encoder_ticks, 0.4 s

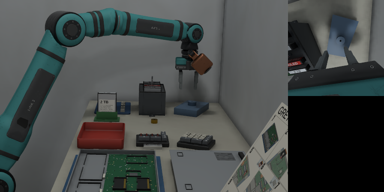R joints -19 23 74 0 82 120, 847 269 112, 0 0 -100, 98 -20 0, 50. Camera 227 -1626 501, 22 95 -21, 98 -22 2
1833,2313,2893,2048,2983,3419,50

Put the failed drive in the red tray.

1798,2224,2948,2048,3018,3454,84
